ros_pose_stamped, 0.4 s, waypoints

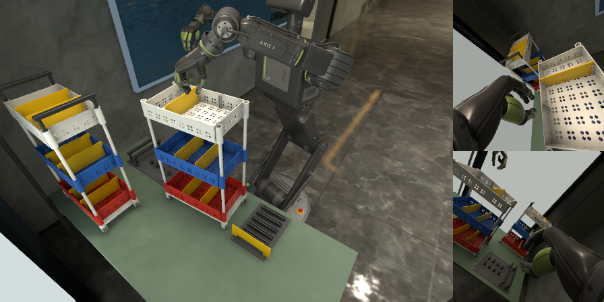R 273 -448 586, 36 17 -92, 83 39 39, 25, tips 15 27 124, 24 66 125, 6 67 125, -10 40 66, -22 39 60. L 562 103 661, 3 -5 -100, -68 74 -6, 16, tips 15 -31 124, 24 -63 125, 7 -62 125, -10 -41 65, -22 -39 59. Base. Camera 876 738 1002, -43 -63 -64, -81 58 -2
right_pose: {position: {x: 0.2733, y: -0.4482, z: 0.5864}, orientation: {x: 0.523, y: 0.828, z: 0.169, w: 0.108}}
right_gripper: {position: 0.0248}
right_thumb: {thumb_x: 0.0150, thumb_y: 0.0269, thumb_z: 0.1242}
right_index: {index_x: 0.0238, index_y: 0.0665, index_z: 0.1250}
right_middle: {middle_x: 0.0058, middle_y: 0.0670, middle_z: 0.1254}
right_ring: {ring_x: -0.0098, ring_y: 0.0399, ring_z: 0.0661}
right_little: {little_x: -0.0215, little_y: 0.0393, little_z: 0.0596}
left_pose: {position: {x: 0.5619, y: 0.1031, z: 0.6613}, orientation: {x: -0.363, y: 0.932, z: -0.029, w: 0.003}}
left_gripper: {position: 0.0163}
left_thumb: {thumb_x: 0.0148, thumb_y: -0.0312, thumb_z: 0.1244}
left_index: {index_x: 0.0241, index_y: -0.0627, index_z: 0.1254}
left_middle: {middle_x: 0.0067, middle_y: -0.0623, middle_z: 0.1248}
left_ring: {ring_x: -0.0102, ring_y: -0.0409, ring_z: 0.0653}
left_little: {little_x: -0.0216, little_y: -0.0387, little_z: 0.0593}
base: {forward: 0.0000, left: 0.0000, turn_left: 0.000}

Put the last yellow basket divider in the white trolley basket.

right_pose: {position: {x: 0.2733, y: -0.4487, z: 0.5862}, orientation: {x: 0.524, y: 0.828, z: 0.170, w: 0.108}}
right_gripper: {position: 0.0249}
right_thumb: {thumb_x: 0.0150, thumb_y: 0.0263, thumb_z: 0.1247}
right_ring: {ring_x: -0.0098, ring_y: 0.0398, ring_z: 0.0661}
right_little: {little_x: -0.0217, little_y: 0.0395, little_z: 0.0590}
left_pose: {position: {x: 0.5621, y: 0.2225, z: 0.5897}, orientation: {x: -0.491, y: 0.871, z: -0.026, w: 0.009}}
left_gripper: {position: 0.0164}
left_thumb: {thumb_x: 0.0146, thumb_y: -0.0313, thumb_z: 0.1244}
left_index: {index_x: 0.0242, index_y: -0.0631, index_z: 0.1255}
left_middle: {middle_x: 0.0067, middle_y: -0.0622, middle_z: 0.1248}
left_ring: {ring_x: -0.0102, ring_y: -0.0400, ring_z: 0.0658}
left_little: {little_x: -0.0214, little_y: -0.0387, little_z: 0.0590}
base: {forward: 0.0000, left: -0.0001, turn_left: 0.000}
